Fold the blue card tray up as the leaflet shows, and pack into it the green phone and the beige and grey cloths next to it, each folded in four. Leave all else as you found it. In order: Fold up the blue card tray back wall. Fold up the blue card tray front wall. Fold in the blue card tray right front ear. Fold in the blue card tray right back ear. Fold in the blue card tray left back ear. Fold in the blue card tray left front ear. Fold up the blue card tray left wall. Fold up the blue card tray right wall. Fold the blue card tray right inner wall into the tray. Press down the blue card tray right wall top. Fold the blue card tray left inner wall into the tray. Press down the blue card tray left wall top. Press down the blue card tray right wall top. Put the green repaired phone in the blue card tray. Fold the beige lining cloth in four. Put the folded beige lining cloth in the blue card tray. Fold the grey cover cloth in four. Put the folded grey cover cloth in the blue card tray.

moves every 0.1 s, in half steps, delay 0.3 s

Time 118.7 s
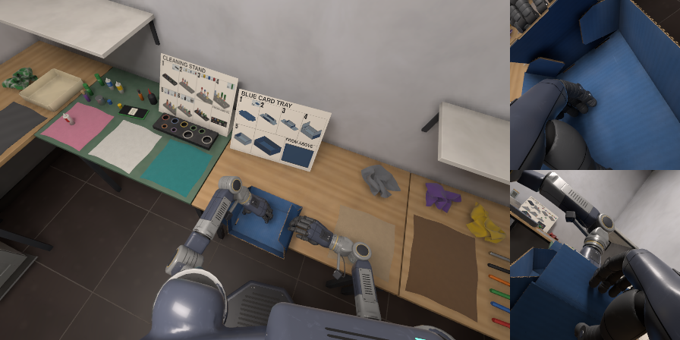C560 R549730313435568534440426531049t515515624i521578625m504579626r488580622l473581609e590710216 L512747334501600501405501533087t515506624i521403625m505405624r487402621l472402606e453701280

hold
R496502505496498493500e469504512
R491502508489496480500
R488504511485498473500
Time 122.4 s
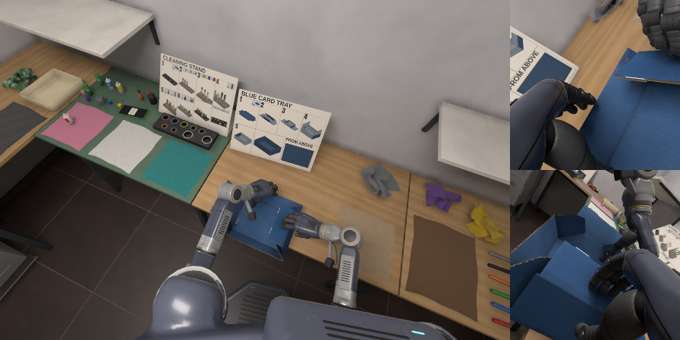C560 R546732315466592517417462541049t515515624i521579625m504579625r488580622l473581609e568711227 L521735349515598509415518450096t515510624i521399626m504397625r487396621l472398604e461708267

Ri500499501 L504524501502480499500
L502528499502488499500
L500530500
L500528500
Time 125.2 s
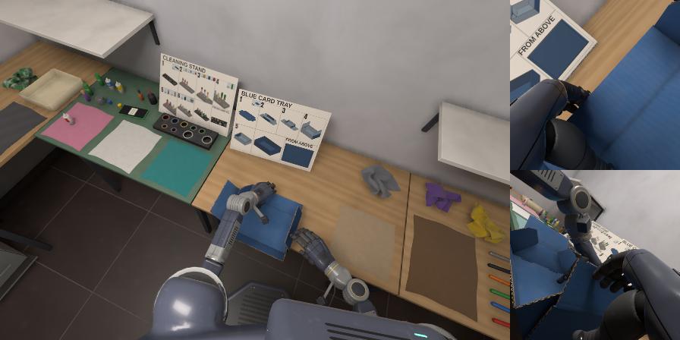C560 R551726298463575555458434562069t515506624i520592625m504587626r488588622l472590609e600693182 L523745353514598514432520429096t515510624i521395624m504395625r487395621l472397603e466710259

Ri500499500 Li500504501
Ri500498501 Lt500501500
Ri500497501
Ri500496501
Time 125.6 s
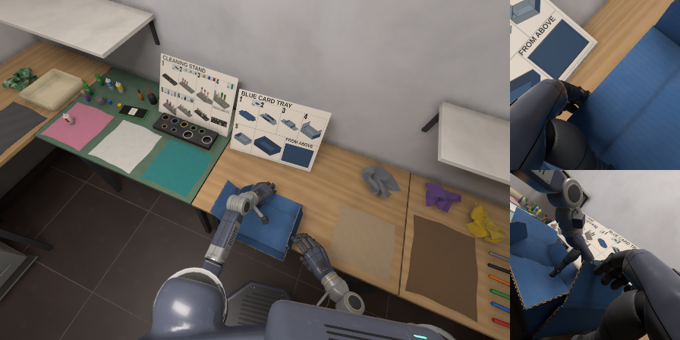C560 R551726295468575558464434566080t515501624i521598625m504593626r487592622l473591609e595690177 L523745353514598514432519429096t515510624i521395624m504395625r487395621l472397603e466710259

Ri500496500
R497500497i500496500
Li500501500
hold
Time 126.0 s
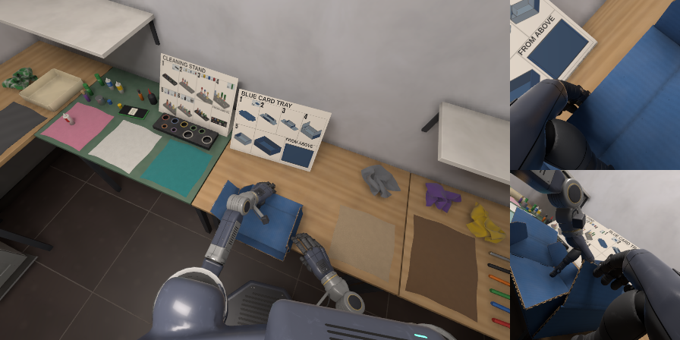C560 R551726295467575558464434565078t515501624i521594625m504593626r487592622l473591609e595690177 L523745353513598514432519429096t515510624i521398625m504395625r487395621l472397603e466710260

Lt500501499i501500500
Lt500502499
Li500499500
Li499498500
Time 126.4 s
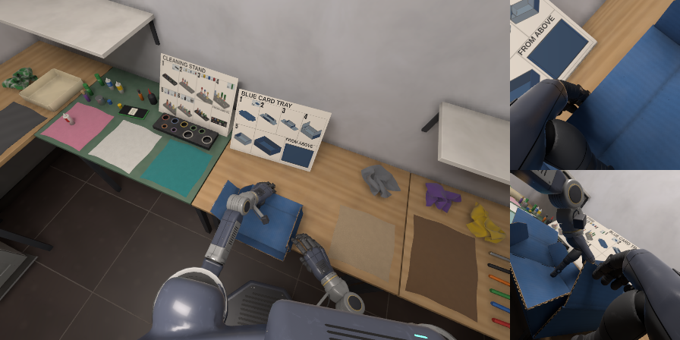C560 R550726295467575558464434565077t515501624i521592625m504593626r487592622l473591608e595690177 L523745353513598514432519429096t515510624i521398625m504395625r487395621l472397603e466710260

hold
Lt499500500i500501500m500502500r500502500l500502501
L498522493506502495500i500502501
L496522493509502492500t500498501i500502501m500501500r500501500l499500500
L495524490509500490500t500495501i500502501r500503500l500502501
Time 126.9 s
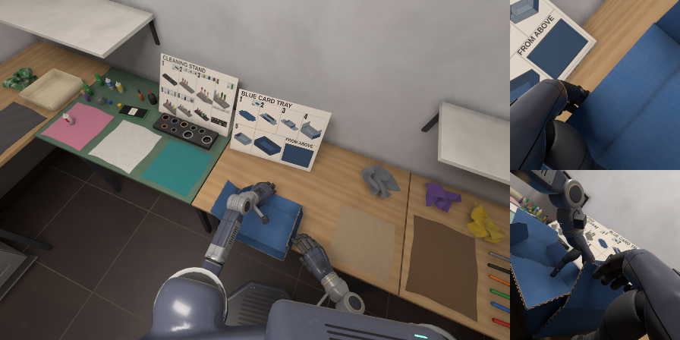C560 R550726295467575558464434565076t515501624i521592625m504593626r487592622l473591608e595690177 L523745353513598513432518429096t515510623i521396625m504395625r487395621l472397603e466710260

L493524489509500490500t500488502i500506501m500502500r500506500l500504502
Ri500501500 L493526488510502488500t501477503i500512503m500505501
L493526489510504486500t502465501i499518503m500509501
L495528490512502487500t502462499i499518502m500509500
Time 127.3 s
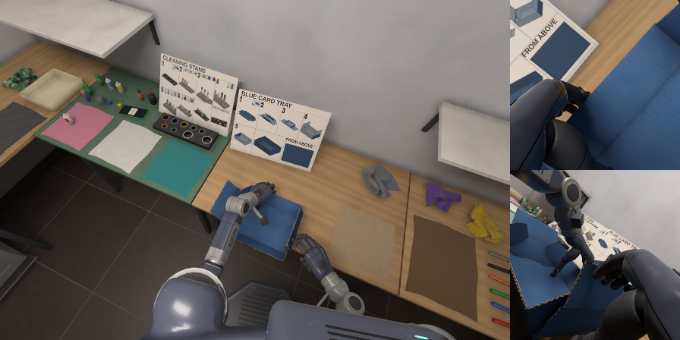C560 R551726295467575558464434565076t515501624i521592625m504593626r487592622l473591608e595690177 L523744352515597517433522430096t515508624i521397625m504397625r487397621l472398604e467710257

L498528493512502487500t502464498i500516501m500507500r500501500l500501501
Ri501500500 L503528497513502485500t501468496i500511499m500505500r500502500l500502501
L499520498513502485500t502477491i500518496m500518498r500507500l500505502
L495510490512502489500t501492495i500514497m500515498r500507500l500506502
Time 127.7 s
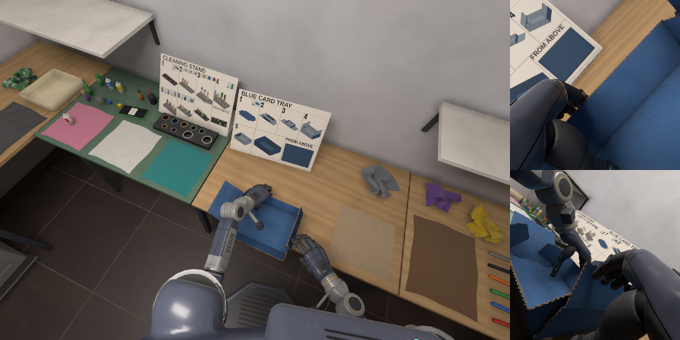C560 R550726294467575558464434565077t515501624i521592625m504593626r487592622l473591608e595690177 L520744350520596522434530431062t515487626i520414628m504406626r487403621l472402606e472711249

L493502489511500491500t499505500i500506498m500511499r500510500l500505502
L493500489511500491500t498526505i501491500m500497501r500508500l500505501
Ri499500500 L492500491509500492500t498526505i501489501r500507500
L493502494506500493500t498528503i501489500l500504500
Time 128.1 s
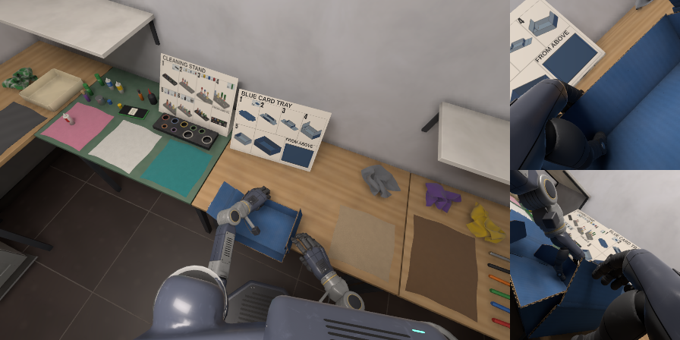C560 R550726295467575557464434566077t515501624i522592625m504593626r487592622l473591608e595690177 L520747350528592528436539434019t517459620i520429625m504421624r488409621l473409609e475711244

L493508494506500495500t498525503i500498500m500501500r500504500l500503499
L493512494506502495500t498529502i500499500m500501500r500501500l500502499
L493514494504502495500t498531501i500501500
L495514494502500499500t498534501
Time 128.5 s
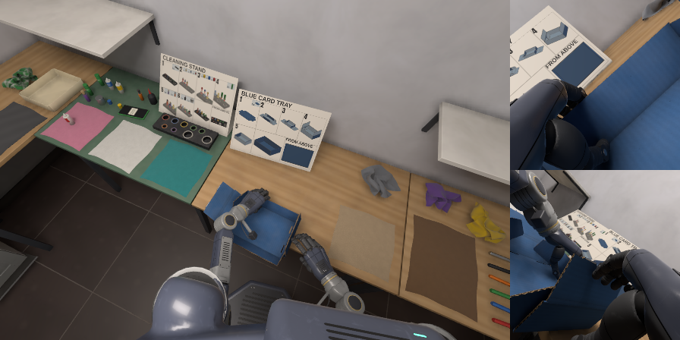C560 R550726295467575558464434566077t515501624i521592625m504593626r487592622l473591608e595690177 L519745348533588534439547437036t516470622i521420626m504419625r488417621l473415610e479711240

L497516497t497536500
Lt497537499
Lt497538498
Lt497539498
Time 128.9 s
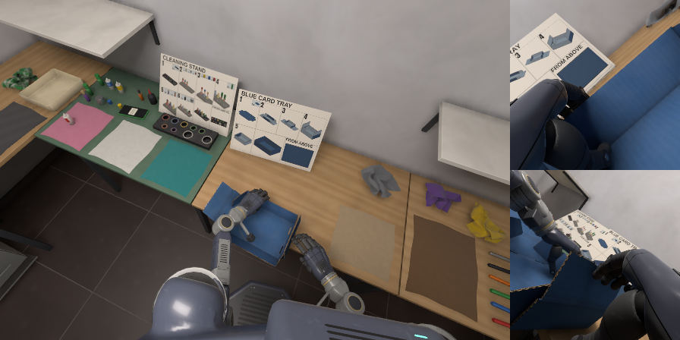C560 R550726295467575558464434565077t515501624i521592625m504593626r487592622l473591608e595690177 L518745348536586537440552438040t516474622i521419625m504420625r488419621l473417609e480710239

Lt498519501i500502500
Lt499504501i500506499m500503499
Lt500491499i499511499m500506499r500506500l500506500
L496520499498498499500t500484496i499516497m500508498
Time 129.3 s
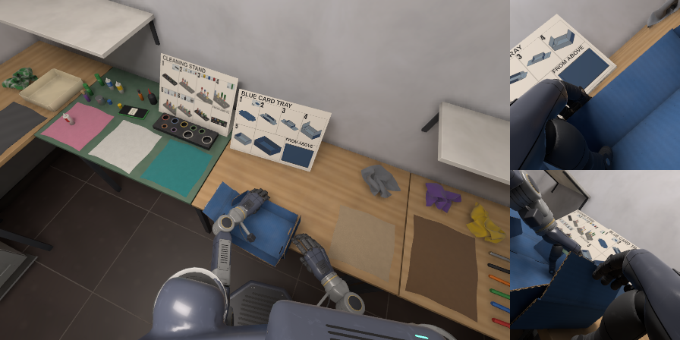C560 R551726295467575558464434565077t515501624i521592625m504593626r487592622l473591608e595690177 L519744348536585538441552439044t516478623i521419625m504420625r488419621l473417609e480710239

Ri501501500 L495518503500494500500t500491498i500512499m500505499
L492510506502490501500t499501501i500504500m500501500r500501500l500500501e515496492
L486506504502488501500t498513503i500496501m500497501r500499500l500498500
L484506506500486500500t497519504i500493501m500495501r500498500l500497500
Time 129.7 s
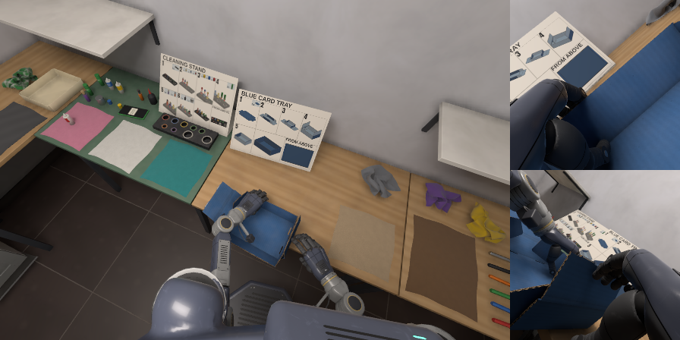C560 R550726295467575558464434565077t515501624i521592625m504593626r487592622l473591608e595690177 L517746347535586537441551437022t517465621i520429624m504426624r488424621l473422609e481710238

L484508506500484500500t497520504m500497501l500499500
L482510505500484500500t496523504
L484512506500486500500t494526504i500499501r500501500l500501500
L486512504499490502500t493529503m500501500r500501500
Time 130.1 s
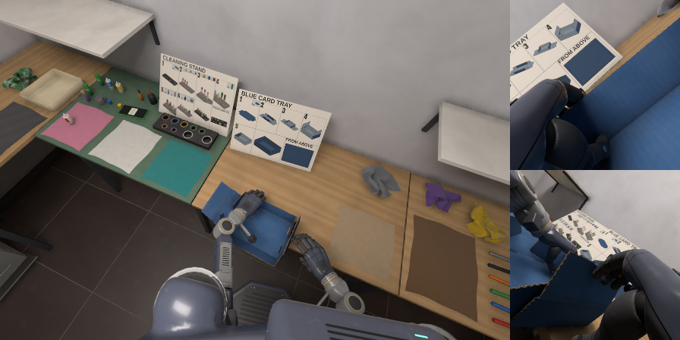C560 R551726295467575558464434565077t515501624i521592625m504593626r487592622l473591608e595690177 L515746348531586541448551432027t519466621i521425625m504423625r488423621l473420609e485709235

L488514505499492502500t491531503i500501500
R500500506e515502507 L493514508t490533502
R502500513e519506512 L498516512t489535501
R504500520e518510518 L502518520t488537500
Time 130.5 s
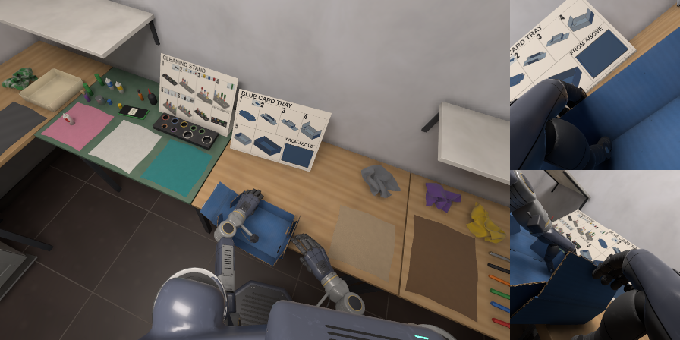C560 R551726295467575558464434565077t515501624i521592625m504593626r487592622l473591608e595690177 L513746349528586543455552427031t520469622i521422626m504423625r488423621l473421609e487709234

R507500525500498500500e518512522 L505522526t487536499
R509502532e519516527 L507524533501498504500t486534498
R509502538e516518530 L511530539t485530498
R511502539e514516529 L512534543t483524497
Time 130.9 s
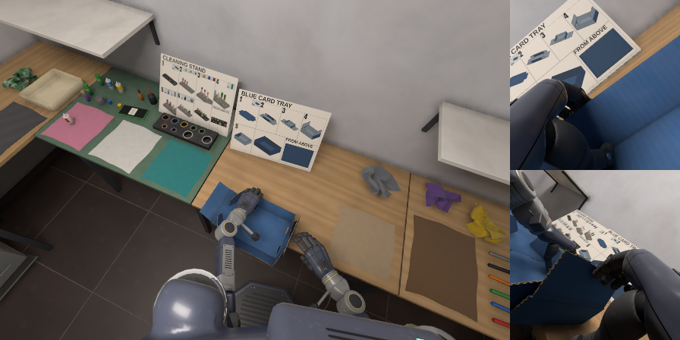C560 R552726297467575558463433565077t515501624i521592625m504593626r487592622l473591608e599692181 L514744351528586544456552427040t520478623i521424625m504424625r488423621l473421609e484709236

R513502539498498499500i499500500e511514526 L513540546t482517497
R514504542 L515542548t481511498
R515504540 L517544547504500499500t481505498
R513502539 L519546548t481500499
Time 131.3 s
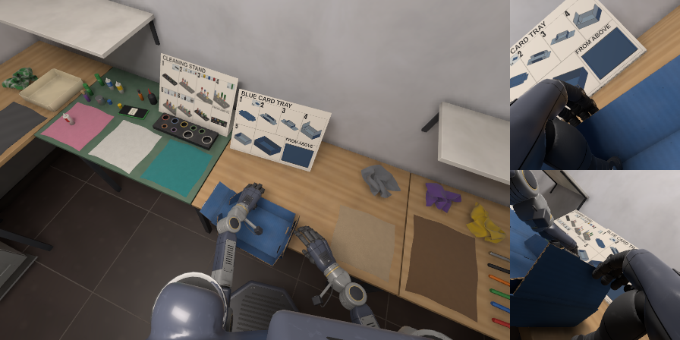C560 R554726302466574558463433565077t515501624i521592625m504593626r487592622l473591608e602695186 L515742355526587542457550425055t521493624i521424625m504424625r488423621l473421609e479711241

R513502539i501500500 L522544546t482496499
R512502535498498499500 L521540542506500502500t486496499
R510500530 L521532535t490500500
R508500521e500506515 L522522525t499510503i500501500r500502500
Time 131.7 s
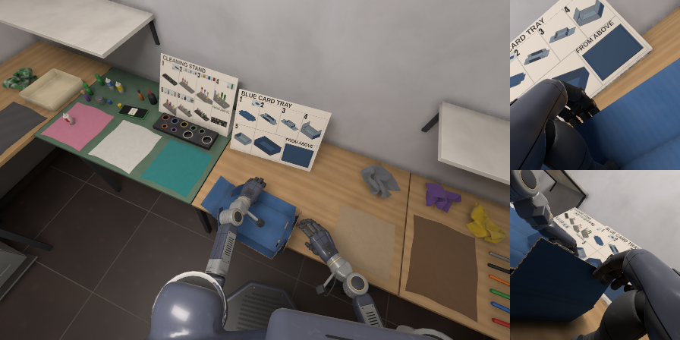C560 R558726311466575557462434564077t515501624i520592625m504593626r487592622l473591608e601699193 L517743364526587542457549424051t513489621i521423625m504424625r488423621l473421609e469711252

R504500514e502504509 L516516515505502497500t507506505i500505500m500502500r500505500l500501500
R502500507 Lt509506505r500505500
R501500504
Lt508507504l500501500
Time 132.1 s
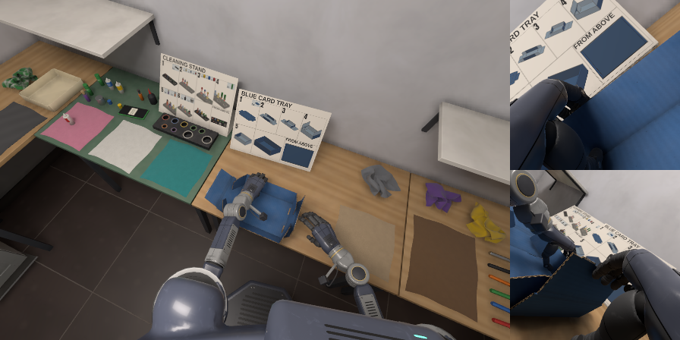C560 R560726316466575556462434565077t515501624i521592625m504593626r487592622l473591608e601701197 L519745370524587544458550425038t505475619i521422625m504424625r488424621l472421609e467710257

hold
Lt507507503
L513522500l500501500
R503502505 Lt507510502m500499500
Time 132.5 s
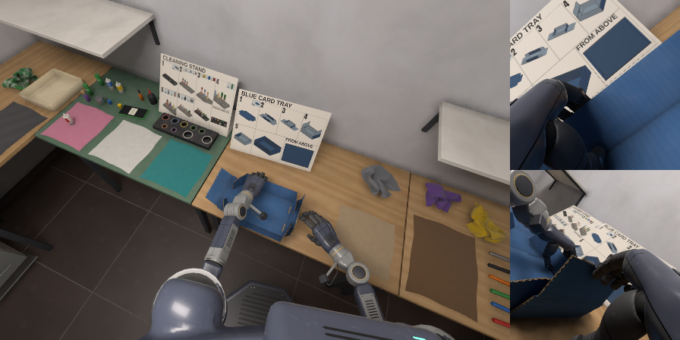C560 R560726316466575556462434565077t515501624i521592625m504593626r487592622l473591608e601702197 L519745371524586545458551425035t508474621i521424625m504426625r488428621l472422609e467710257

Lt507511503i500502500
Lt507512503i500501500
Lt507512503m500499500
Lt507513503
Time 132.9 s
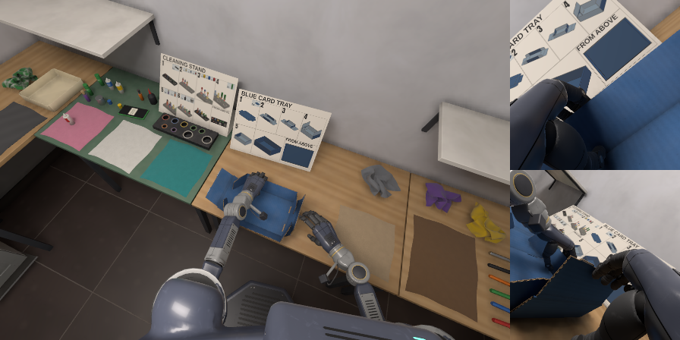C560 R560726317466575556462434565077t515501624i521592625m504593626r487592622l473591608e601702197 L519745371524586546458552425035t508474622i521424625m504425625r488429621l472423609e467710257

hold
R499502502r500501500 Lt507509503i500503500m500501500
R496504501501502502500 L511524497t507507502i500504499l500501500
R488504498501506504500t500499500i500502500m500501500r500502500l500504499 L512524495
R483502495500508506500 L512524495
R480502492499510510500t500498500i500503500m500502500r500502500l500504498 L512524495i500503500
R478504491498512512500t500498500m500502500 L512524493
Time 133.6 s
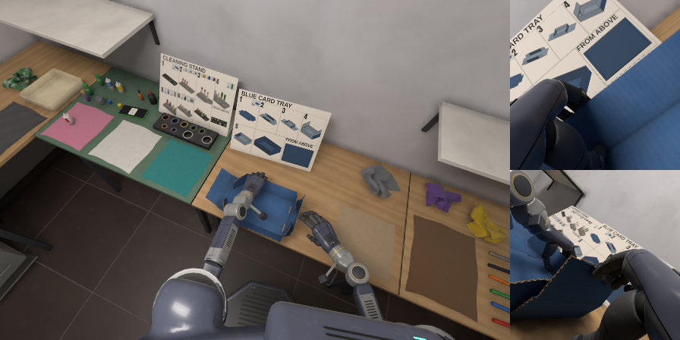C560 R560726317466574557463433565077t515501624i521592625m504593626r487593622l473592608e600702197 L519745371524586546458552425034t509473622i521424625m504425625r488429621l472423609e467710257

R478504491500512513500t500497500i500504500m500503500r500503500l500503499 L511526493
R477504493501512511500r500502500 L511526493
R477504493498510512500t500497500i500504500m500503500r500503500 L511526493
R477504493498508514500l500501500 L511526493
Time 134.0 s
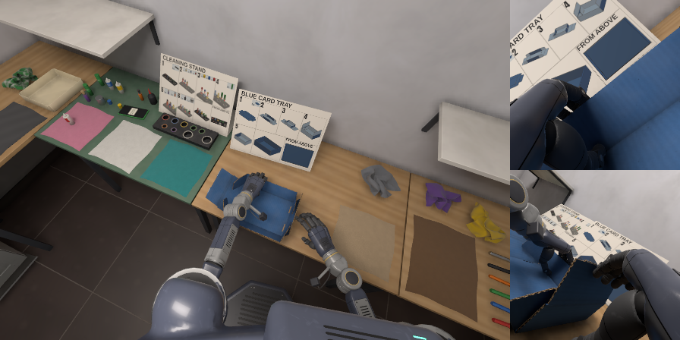C560 R555727314464572560474431568081t515499624i521595626m504595626r487595622l473596606e599701194 L519745370524585546458552426033t509472621i521424625m504425625r488429621l472423609e467710257

R478506491497504516500t500497500i500504499m500503500r500503500l500502499
R478506491499502516500 L512524493
R480508492499500516500t500497500i500504499m500503500r500503500l499503498
R480508492499500518500
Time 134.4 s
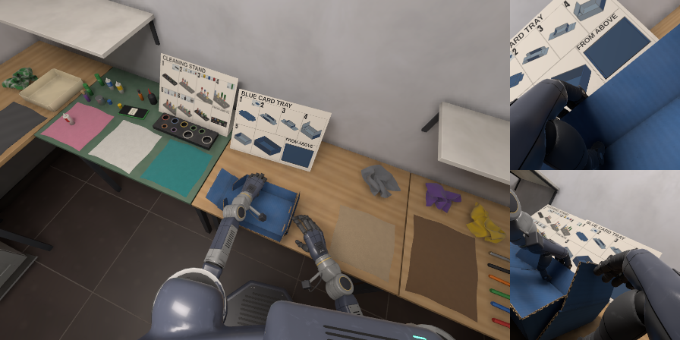C560 R549727312461568562488429570089t515495624i521600625m504598626r487599622l473598606e589701189 L518746370525585546458552426030t510469620i521424625m504425625r488429621l472423609e467711256

R479510494497500518500i500502500m500502500r500502500l500503499
R480510498497502516500
R477510501499502516500i500499501
R477512506501500517500i501498501
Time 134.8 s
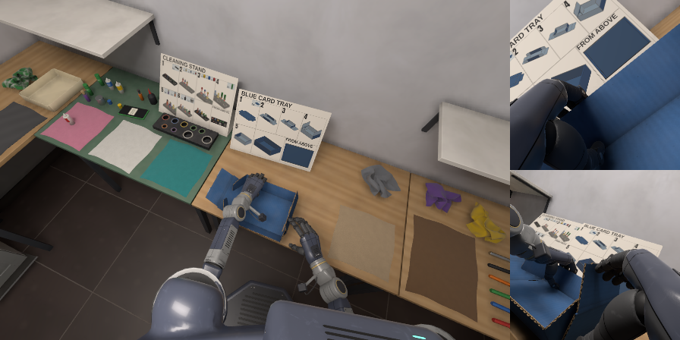C560 R544729310453563562498429570096t515492624i521605624m504601626r487602622l472598605e582700187 L518746370525585546458552426029t510469620i521424625m504425625r488429621l472423609e467711256

R477512508503500518500t500501500i501496501l500499500
R477512508504502516500i501496501r500499500
R481510509504504514500t500502501i500498501r500498500l500499501
R487508509503504509500t500507501i500497501m500498500
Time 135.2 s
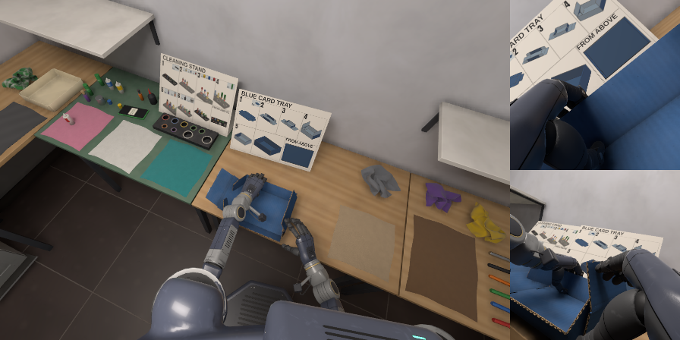C560 R539730311446555563508429570096t515492624i521604625m504601626r487602622l472601604e576701189 L518746370525585546458552426029t510469620i521424625m504425625r488429621l472423609e467711256

R491504508501502502500t501517502i500492502m500495500r500495500l500497502
R495500509498502491500t501529502i500486503m500491500
R498498512496502484500t502536499i499481503m500490500
R500496515496502484500t501528497
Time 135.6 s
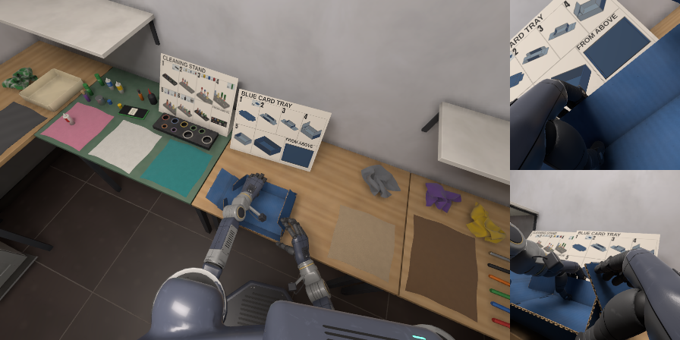C560 R536731312444550566515428567087t515499626i521601626m504600626r487599622l472600605e572702191 L518746370525585546458552426029t510469620i521424625m504425625r488429621l472423609e467711256

R500496513497502489500t501521495i500486500m500494500r500497500l500497501
R501496511498500491500t502526488i500474494m501479497r500491500l500492503
R502498507500500494500t500514493i500481495m500482498r500483500l500484503
R503498505t498501498i500491497m500490499r500482500l500482502
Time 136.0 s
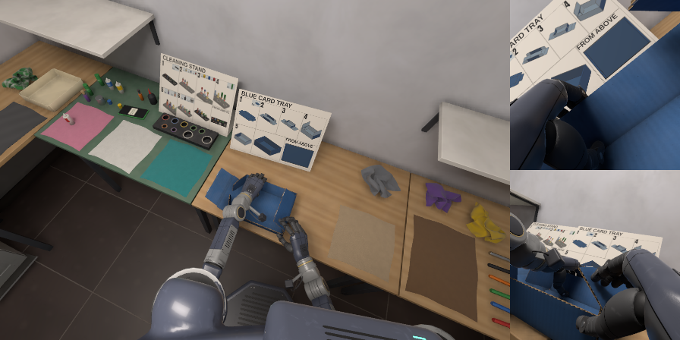C560 R536731314450557566509428569046t517527626i520587628m504589626r487596622l472597606e572703191 L518746370525585546458552426029t510469620i521424625m504425625r488429621l472423609e467711256

Rt497484504i501506501m500502501l500486501
Rt498473505i501511502m500508502r500500499l500501500
Rt499473503i501518501m500512501r500510500l501509500
Rt498474501i501516500r500510500
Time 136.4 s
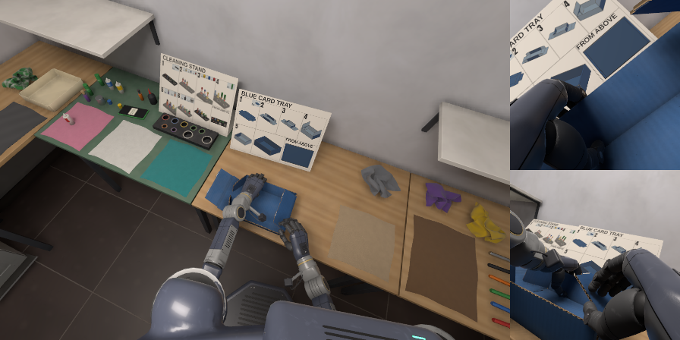C560 R536730315452558566507427569019t517538620i520570624m504573624r487578622l472579609e573703191 L518746370525585546458552426028t510468620i521425625m504425625r488429621l473423609e467711256

Rt497479499i500512499
Rt495484499i500506499l500503500
R503508503t493488498i500502499
Ri500498500
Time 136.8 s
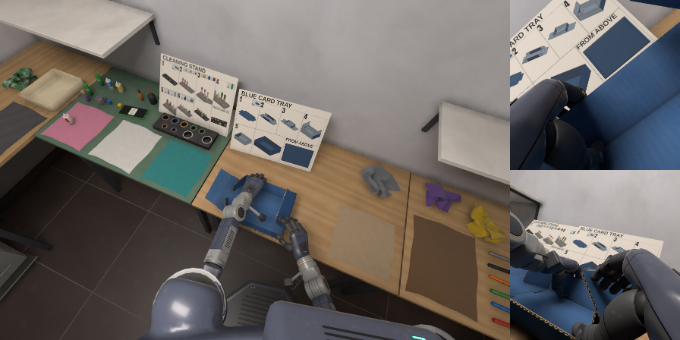C560 R535730315451558566507427568064t519509625i521591625m504586625r487586622l473586609e573703191 L518746370525585546458552426027t510468620i521425625m504425625r488429621l473423609e467711256

Rt491493498i500494500
Rt490495499i500493501l500501500
Rt489496499
Rt489497499i500494501
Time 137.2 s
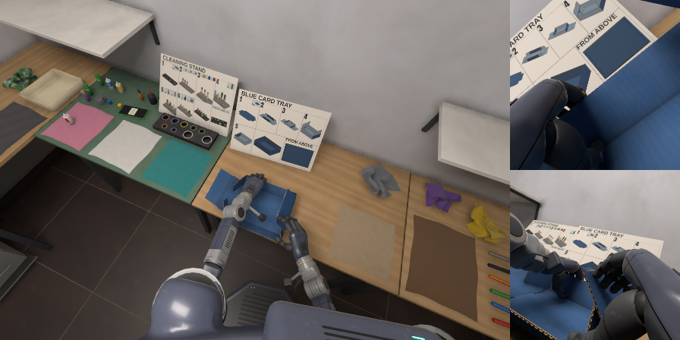C560 R535729315451557566507428569071t520503624i521592625m504586625r487586622l473589609e573703191 L518746370525585546458552426027t510467620i521425625m504425625r488429621l473423609e467711256

Rt488498499i500494500
Rt488499499i500494500
Rt488500499i500494500
Rt489500499
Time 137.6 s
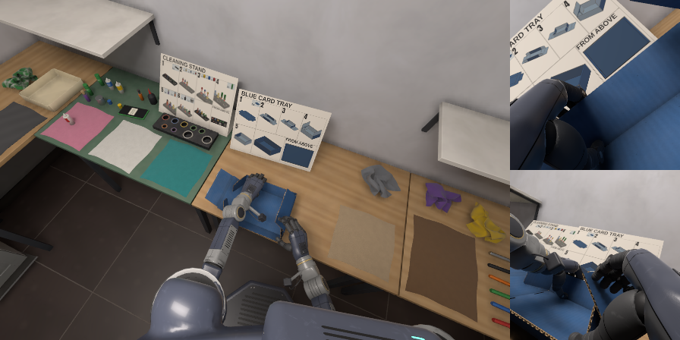C560 R535729315451557566508428569069t518503624i521588625m504586625r487586622l473589609e573703191 L518746370525585546458552426027t510467620i521425625m504425625r488429621l473423609e467711256

R505508504499500498500t489501499i500495500
R507506504497500497500
R505502504493502494500t490501499
R503498503490502493500t493501499
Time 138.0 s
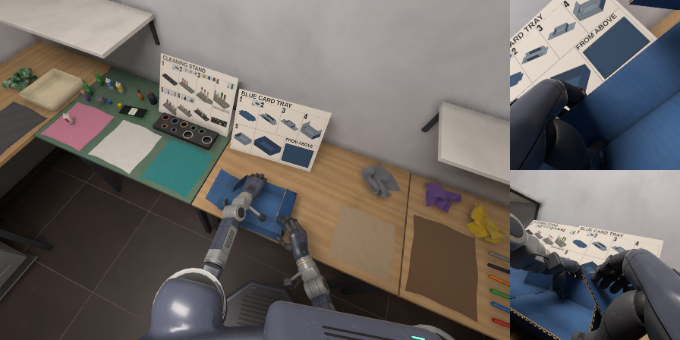C560 R535729315451557566508428569066t515505624i521586625m504586625r487586622l473589609e573703191 L518746370525585546458552426027t510467620i521425625m504425625r488429621l473423609e467711256

R499494502486502492500t495501499
R500492500484504489500t497501499i501498500
R499492496484504491500t499500500i501500501m500501500r500501500
R497494495482504490500t501500500
